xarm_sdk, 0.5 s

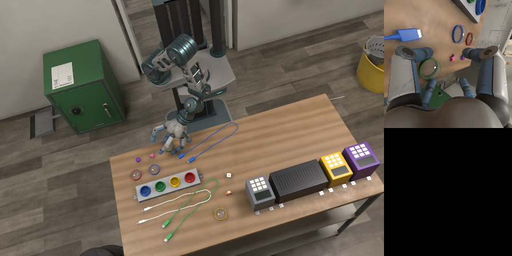R 359 -245 826, 20 -72 -67, -55 -64 53, 92, tips 0 -57 157, 55 0 157, 0 55 157, -57 0 157. Base. Camera 1169 -155 2186, -53 4 -84, 26 96 -12
arm.set_servo_cartesian([358.6, -245.0, 826.2, 141.8, -31.6, -18.3])
arm.set_gripper_position(489)
arm.move_thumb(0.0, -56.8, 157.2)
arm.move_index(55.4, 0.0, 156.9)
arm.move_middle(0.0, 54.6, 157.0)
arm.move_ring(-57.5, 0.0, 157.0)
base.move(0.0, 0.0, 0.0)

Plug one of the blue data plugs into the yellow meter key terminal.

arm.set_servo_cartesian([354.7, -230.6, 857.6, 141.8, -31.6, -18.3])
arm.set_gripper_position(433)
arm.move_thumb(0.0, -52.3, 157.2)
arm.move_index(46.4, 0.0, 156.9)
arm.move_middle(0.0, 46.6, 157.0)
arm.move_ring(-49.5, 0.0, 156.9)
